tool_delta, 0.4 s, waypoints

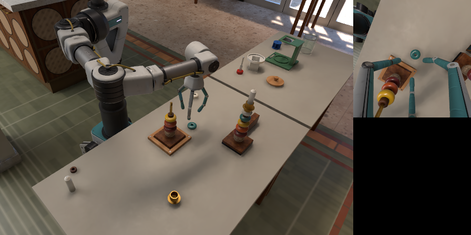R 98 750 850, -1 100 0, 76 0 -65, 71, tips 0 -43 199, 36 20 199, -36 20 200. Base. Camera 864, 3 68 73, 100 -5 0

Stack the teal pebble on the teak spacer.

R523504577500501495501t500501500i500500501m499500500 B500500500
